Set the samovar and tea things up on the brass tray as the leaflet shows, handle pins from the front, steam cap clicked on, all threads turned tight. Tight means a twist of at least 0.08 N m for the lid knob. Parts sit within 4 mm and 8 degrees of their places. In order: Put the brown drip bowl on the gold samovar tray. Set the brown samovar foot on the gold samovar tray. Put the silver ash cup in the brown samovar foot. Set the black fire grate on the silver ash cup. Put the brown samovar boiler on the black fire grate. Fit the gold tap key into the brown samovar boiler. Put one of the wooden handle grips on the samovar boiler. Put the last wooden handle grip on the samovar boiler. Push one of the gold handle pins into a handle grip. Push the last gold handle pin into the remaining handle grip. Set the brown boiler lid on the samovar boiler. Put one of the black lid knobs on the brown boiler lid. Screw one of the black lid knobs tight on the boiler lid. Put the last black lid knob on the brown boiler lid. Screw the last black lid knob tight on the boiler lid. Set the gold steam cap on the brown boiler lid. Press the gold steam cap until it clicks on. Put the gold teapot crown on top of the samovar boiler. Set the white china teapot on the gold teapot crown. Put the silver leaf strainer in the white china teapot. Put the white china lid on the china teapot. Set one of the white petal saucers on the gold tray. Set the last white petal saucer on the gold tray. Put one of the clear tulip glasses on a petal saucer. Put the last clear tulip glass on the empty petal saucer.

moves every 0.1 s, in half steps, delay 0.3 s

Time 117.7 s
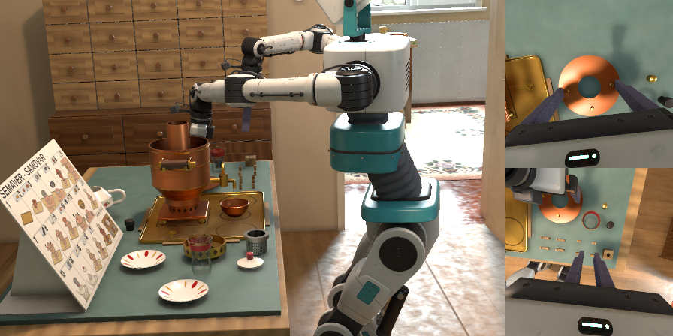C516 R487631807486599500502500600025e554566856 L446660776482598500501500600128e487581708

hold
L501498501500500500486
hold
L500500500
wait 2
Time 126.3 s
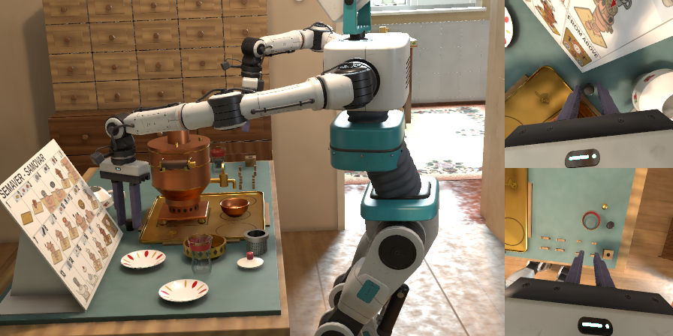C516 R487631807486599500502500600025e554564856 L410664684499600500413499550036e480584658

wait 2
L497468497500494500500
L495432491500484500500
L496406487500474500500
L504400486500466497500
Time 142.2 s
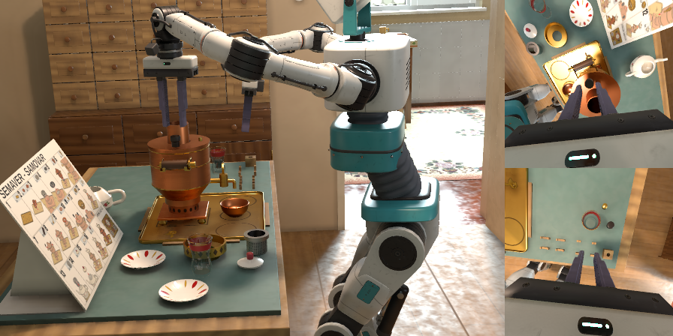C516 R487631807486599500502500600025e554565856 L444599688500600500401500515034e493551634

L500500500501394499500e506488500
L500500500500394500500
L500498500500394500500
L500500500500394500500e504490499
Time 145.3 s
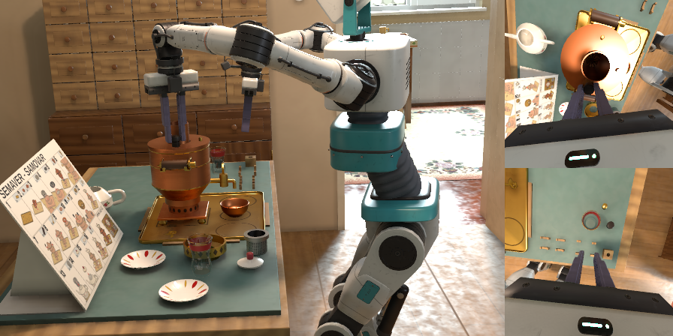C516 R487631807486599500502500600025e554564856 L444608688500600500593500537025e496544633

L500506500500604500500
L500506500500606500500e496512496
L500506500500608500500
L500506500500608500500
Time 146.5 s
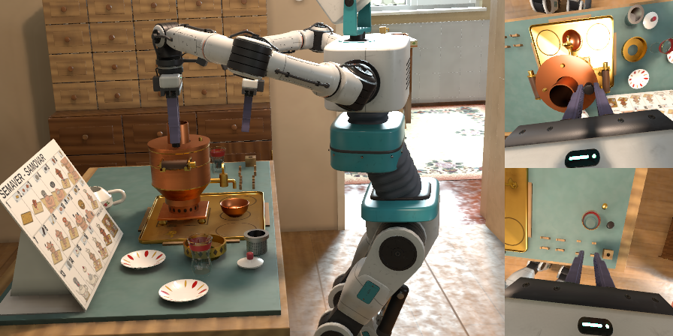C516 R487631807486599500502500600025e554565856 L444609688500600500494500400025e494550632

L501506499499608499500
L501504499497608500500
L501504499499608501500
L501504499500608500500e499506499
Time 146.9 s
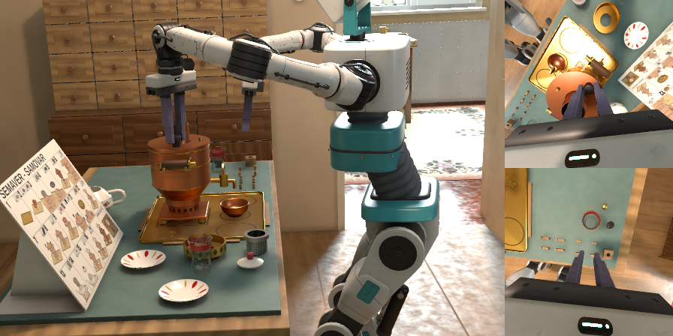C516 R487631807486599500502500600025e554565856 L444609688500600501424500435025e494551632

L500504500500608500500
L500504500499608501500
L500504500499608501500e499508499
L500504500500608500500
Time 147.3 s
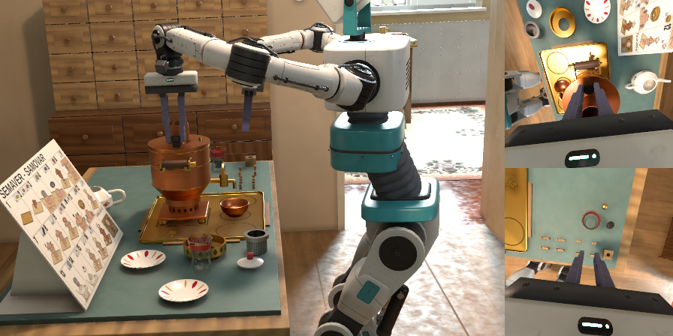C516 R487631807486599500502500600025e554565856 L444609688500600501400500509025e493553632

L500504500500608500500
L500504500500608500500e499506499
L500504500500608500500
L500504500500600500500
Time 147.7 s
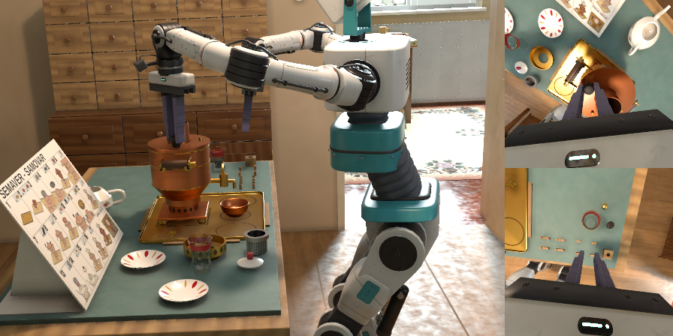C516 R487631807486599500502500600025e554565856 L444609688500600500437500578025e492555632

L500504500500562500500
L500504500500524500500
hold
hold
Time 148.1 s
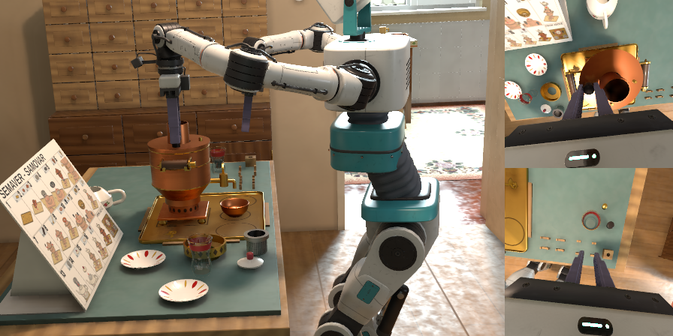C516 R487631807486599500502500600025e554565856 L444609688500600500505500600025e492557632

L500504500500500500510
L500504500500500500506
hold
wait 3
L500496500
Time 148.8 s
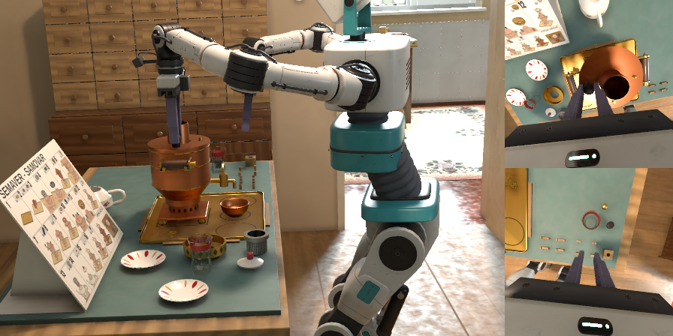C516 R487631807486599500502500600025e554565856 L444609688500600500510500600025e492557632

L500476500
L500456500e502476509
L500450500
L500458500500492500500
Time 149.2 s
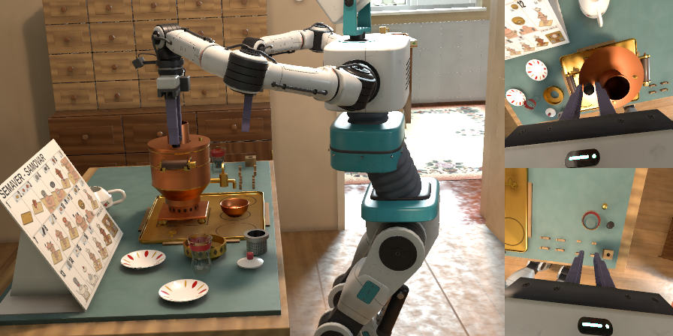C516 R487631807486599500502500600025e554565856 L444609688500600500510500600031e492557632

L500476500500456500500
L500492500500416500500
L500500500500398500500e503490500
L500502500500394500500
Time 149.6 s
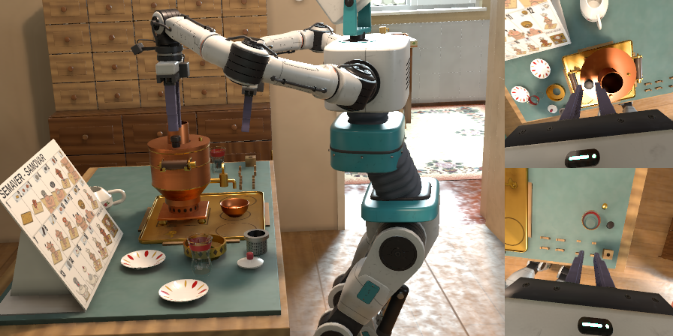C516 R487631807486599500502500600025e554565856 L444600688500600500507500600031e492553633

L500500500500394500500
L500500500500394500500e504488502
L500500500500394500500
L500500500500394500500
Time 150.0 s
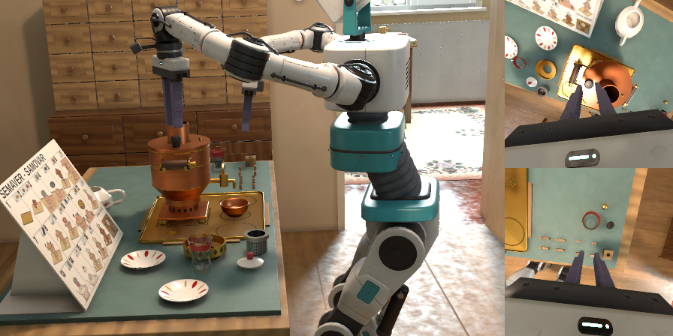C516 R487631807486599500502500600025e554564856 L444599688500600500442500581031e493551634

L500500500501394499500e504492499
L500500500501394499500
L500500500500394500500e504488502
L500500500500394500500
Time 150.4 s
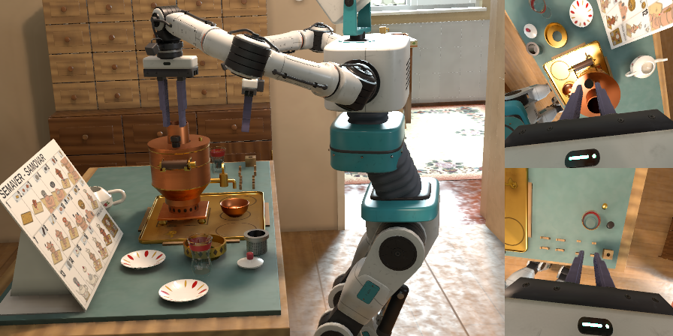C516 R487631807486599500502500600025e554565856 L444599688500600500401500515031e493549634

L501500501500394500500
L500500500500394500500e504488502
L500500500500394500500
L500500500500394500500
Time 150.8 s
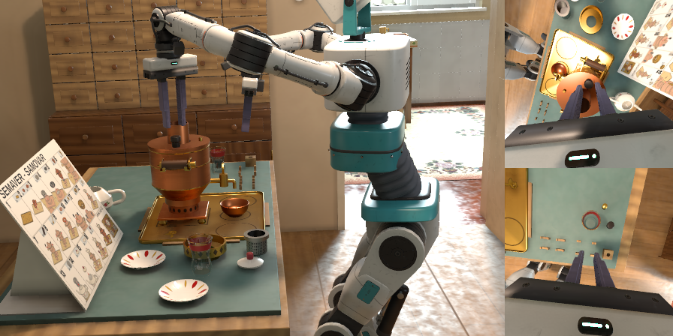C516 R487631807486599500502500600025e554565856 L444599688500600500420500440031e494547634

L500500500501394499500e507488502
L500500500501392499500
L500500500500392500500
L500500500500394500500e507484502
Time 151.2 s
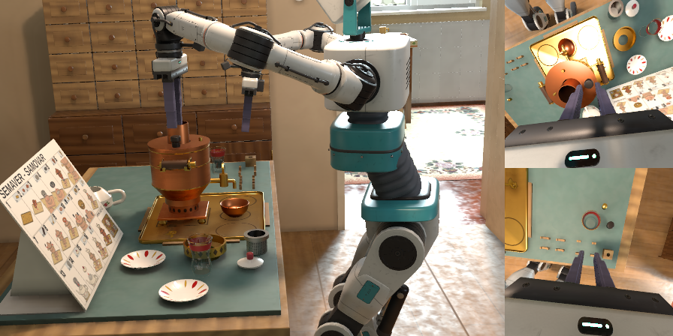C516 R487631807486599500502500600025e554564856 L444599688500600500487500401031e495545634

L500500500500394500500
L500500500500394500500
L500500500500394500500
L500500500500394500500e508484503
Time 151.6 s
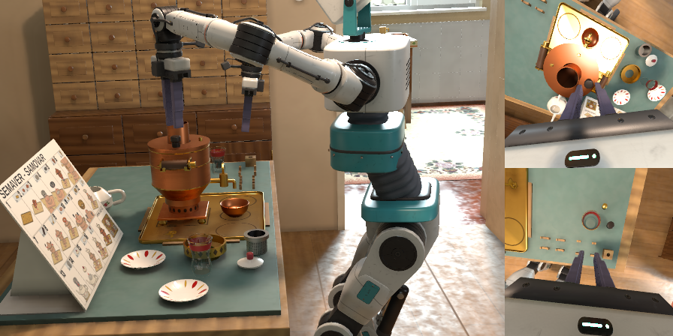C516 R487631807486599500502500600025e554565856 L444599688500600500562500422031e496542635

L500500500501394501500
L500502500501402501500
L500522500500438500500
L500542500e497506497
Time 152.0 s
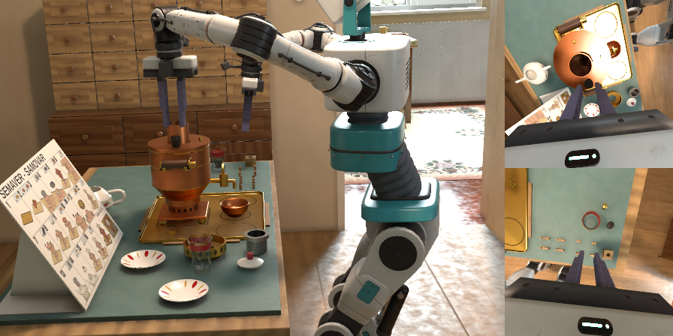C516 R487631807486599500502500600025e554565856 L444599688500600500599500490031e497540635

L500548500500496500500
L500540500
L500524500
L500508500
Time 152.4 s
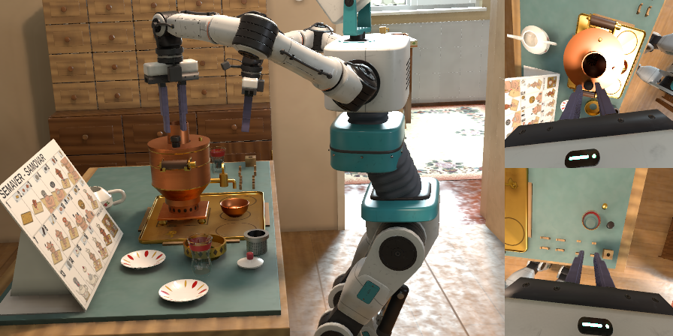C516 R487631807486599500502500600025e554565856 L444603688500600500593500536031e498539635

hold
L500500500500502500486
hold
hold
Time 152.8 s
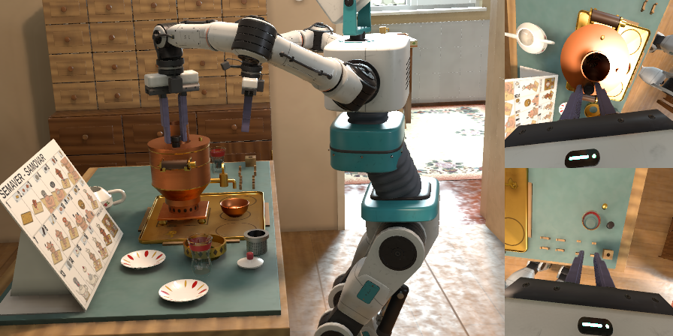C516 R487631807486599500502500600025e554565856 L444609688500600500593500537031e497541634

hold
hold
hold
L500502500500500500490
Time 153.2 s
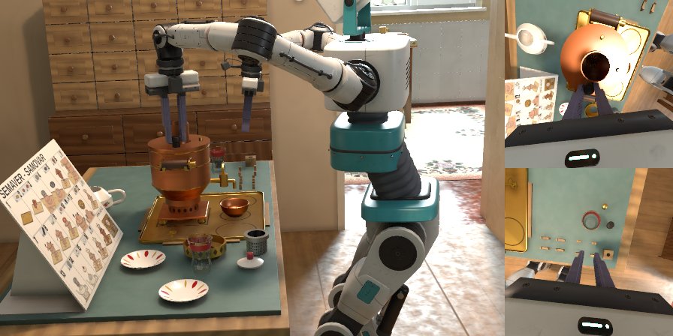C516 R487631807486599500502500600025e554565856 L444609688500600500593500536025e497541634

L500504500500506500500
L500504500500542500500
L500504500500580500500
L500504500500598500500e497510497
L500504500500602500500
L500504500500602500500
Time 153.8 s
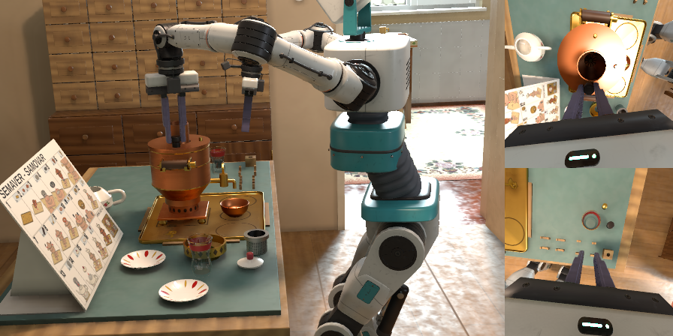C516 R487631807486599500502500600025e554564856 L444609688500600500599500516025e497542634

L500504500500602500500
L500504500500604500500e496510498
L500504500500604500500
L500504500499602501500
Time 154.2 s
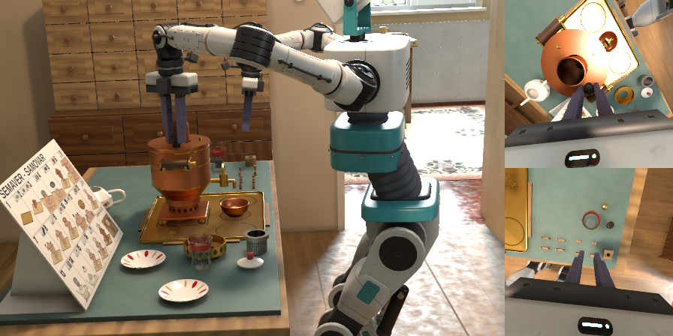C516 R487631807486599500502500600025e554565856 L444609688500600500583500444025e496545633

L500504500500602500500e496510498
L500504500500604500500
L500504500500604500500
L500504500500602500500e496510498
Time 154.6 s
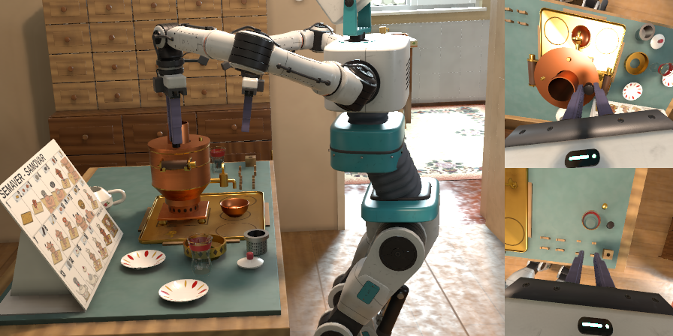C516 R487631807486599500502500600025e554565856 L444609688499600500522500402025e495547632

L500504500500602500500
L500504500499604501500
L500504500499602501500e497508500
L500504500499602501500
